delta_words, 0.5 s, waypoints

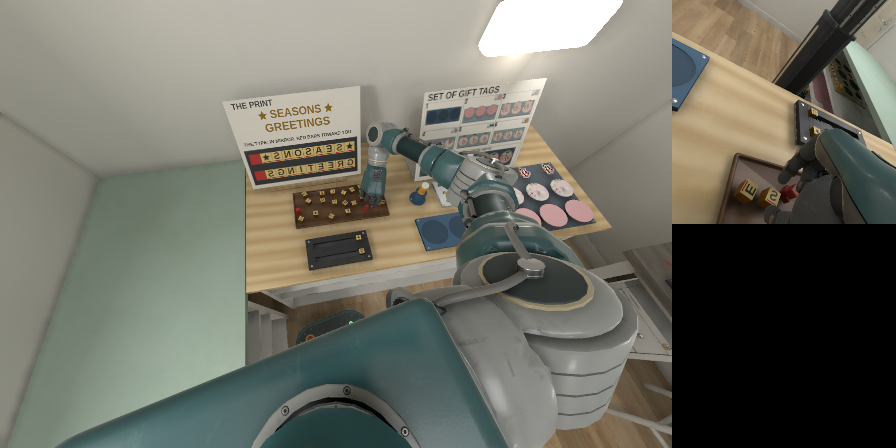R 136 676 421, 1 100 0, -16 0 -99, 14, tips 15 26 124, 15 66 125, 6 44 74, -10 41 66, -21 39 60. Base. Head -20 64. Camera 1521, 0 90 43, 100 0 0

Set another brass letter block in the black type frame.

R down 14 tipaway 0 close 10t499506500i500492500m500500499r500500500l500500500
